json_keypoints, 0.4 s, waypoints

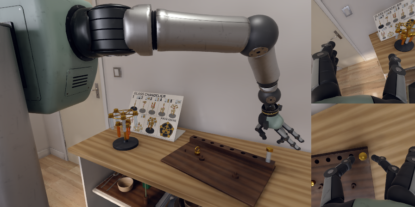R 520 -731 958, 31 -22 -92, -53 -85 2, 40, tips 0 -29 145, 23 102 129, 0 28 147, -23 102 130. L 424 410 1218, 89 -24 -38, -40 -81 -44, 126, tips 0 76 145, 23 -74 147, 0 -74 147, -23 -74 147. Base. Camera -352 -468 1345, 92 29 -26, 29 -96 -3
{"right": {"points": [482.5, -704.7, 1068.5, 535.9, -705.8, 957.0, 504.1, -756.5, 958.3], "thumb": [0.0, -29.4, 145.0], "index": [23.0, 102.3, 129.3], "middle": [0.0, 28.2, 146.9], "ring": [-23.0, 101.7, 130.1]}, "left": {"points": [317.0, 437.8, 1263.6, 395.1, 350.6, 1185.9, 453.4, 468.5, 1249.6], "thumb": [0.0, 75.7, 144.9], "index": [23.0, -74.1, 146.5], "middle": [0.0, -74.1, 146.5], "ring": [-23.0, -74.1, 146.5]}, "base": [0.0, 0.0, 0.000]}

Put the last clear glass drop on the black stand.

{"right": {"points": [482.7, -702.5, 1048.2, 535.8, -704.8, 936.6, 504.3, -754.9, 938.3], "thumb": [0.0, -28.0, 145.0], "index": [23.0, 102.7, 129.7], "middle": [0.0, 26.2, 146.9], "ring": [-23.0, 103.1, 128.7]}, "left": {"points": [316.8, 437.9, 1263.6, 394.9, 350.6, 1186.1, 453.2, 468.5, 1249.6]}, "base": [0.1, -0.1, 0.000]}
